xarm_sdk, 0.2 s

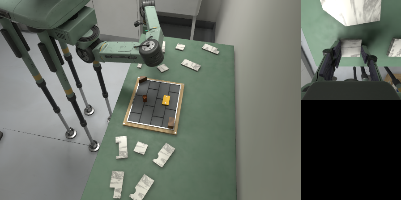R 400 326 24, 0 0 -100, 24 -97 0, 49. Base. Camera 901 -680 942, -26 54 -80, 90 44 0
arm.set_servo_cartesian([399.9, 326.4, 23.6, -179.9, 0.1, 14.0])
arm.set_gripper_position(349)
base.move(0.0, 0.0, 0.0)

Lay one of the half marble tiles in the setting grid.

arm.set_servo_cartesian([399.9, 326.4, 26.6, -179.9, 0.0, 13.9])
arm.set_gripper_position(290)
base.move(-0.1, 0.0, 0.0)
